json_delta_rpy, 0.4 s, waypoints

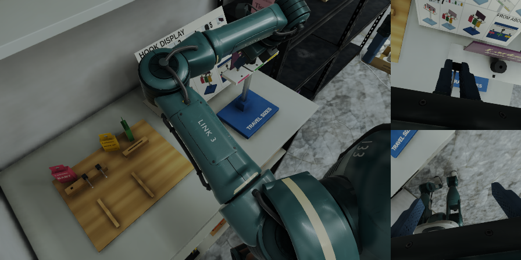R 351 -225 376, 0 0 -100, 0 -100 0, 110. L 506 91 305, 42 22 -88, 47 -88 0, 13. Base. Camera 3 365 756, 56 -15 -81, -28 -96 -2

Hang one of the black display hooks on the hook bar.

{"right": {"position": {"x": -0.1, "y": 0.3, "z": -0.1}}, "left": {"position": {"x": 3.8, "y": -20.7, "z": -19.1}, "rotation": {"roll": -0.2, "pitch": -0.2, "yaw": -0.1}, "grip": 0.00}, "base": {"forward": 0.0, "left": -0.1, "turn_left": 0.0}}
